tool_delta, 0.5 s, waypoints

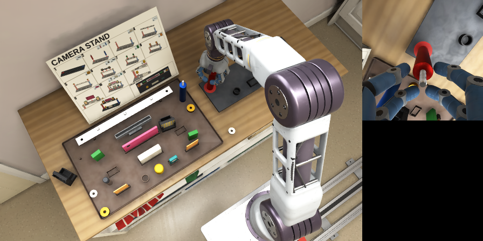R 113 961 522, -1 100 0, 91 1 -42, 32, tips 18 -25 147, 18 24 147, -18 11 144, -18 -13 144. Camera 1097, 0 94 34, 100 0 0

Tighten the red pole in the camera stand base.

R511516500500500367502t500500500i500502500m500513503r500488503
